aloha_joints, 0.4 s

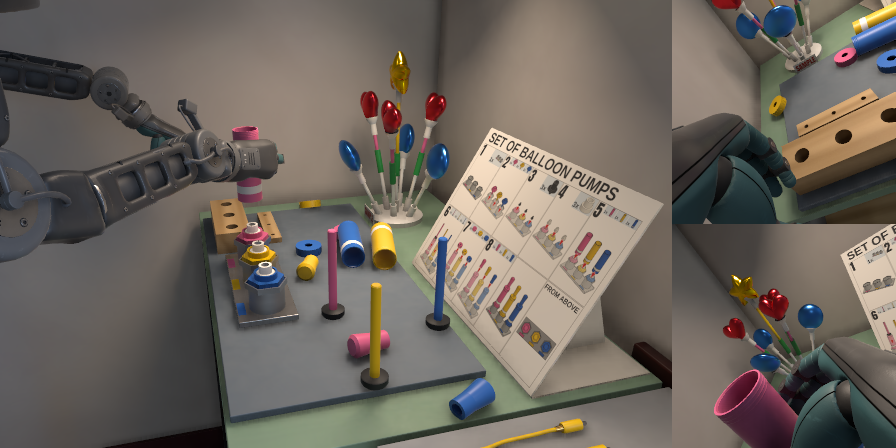R joints 2 26 -55 107 -3 -16 97, 366 105 990, -1 92 -38, 100 1 -1, 38, tips 15 19 124, 24 72 125, 7 72 125, -10 42 56. L joints -55 13 14 130 11 -40 14, 236 355 894, 0 0 -100, -98 -19 0, 32, tips 15 -23 124, 24 -70 126, 7 -70 125, -10 -40 66. Torso joints 531. Base. Camera 246 -913 1285, 25 89 -38, 96 -27 -1
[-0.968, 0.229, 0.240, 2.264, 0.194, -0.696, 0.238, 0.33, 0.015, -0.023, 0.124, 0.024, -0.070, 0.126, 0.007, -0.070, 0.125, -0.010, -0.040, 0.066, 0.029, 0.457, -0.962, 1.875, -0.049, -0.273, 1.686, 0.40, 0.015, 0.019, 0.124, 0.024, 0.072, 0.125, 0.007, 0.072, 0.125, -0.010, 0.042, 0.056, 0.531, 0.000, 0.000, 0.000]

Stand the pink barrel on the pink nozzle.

[-0.968, 0.229, 0.240, 2.263, 0.194, -0.695, 0.238, 0.33, 0.015, -0.023, 0.124, 0.024, -0.071, 0.126, 0.007, -0.071, 0.125, -0.010, -0.040, 0.066, -0.045, 0.361, -0.911, 1.686, -0.108, -0.081, 1.661, 0.24, 0.018, 0.055, 0.113, 0.022, 0.054, 0.120, 0.005, 0.055, 0.119, -0.010, 0.042, 0.056, 0.532, 0.000, 0.000, 0.000]
